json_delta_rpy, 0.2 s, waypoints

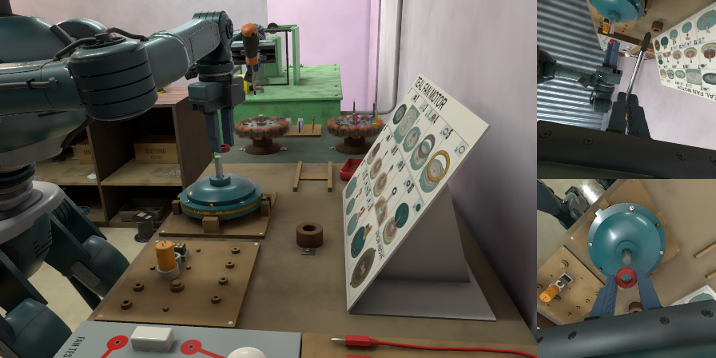R 402 39 152, 0 0 -100, 43 90 0, 29. L 425 292 266, 13 -96 -25, 99 13 0, 5. Base. Camera 616 -746 386, -15 92 -36, 99 14 -5

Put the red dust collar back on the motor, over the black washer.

{"right": {"position": {"x": -12.6, "y": 9.9, "z": -6.3}, "rotation": {"roll": 0.0, "pitch": 0.0, "yaw": 0.1}, "grip": 0.21}, "left": {"position": {"x": -0.2, "y": 0.0, "z": -0.4}, "rotation": {"roll": -0.1, "pitch": 0.0, "yaw": 0.0}, "grip": 0.00}, "base": {"forward": -0.2, "left": 0.1, "turn_left": 0.0}}
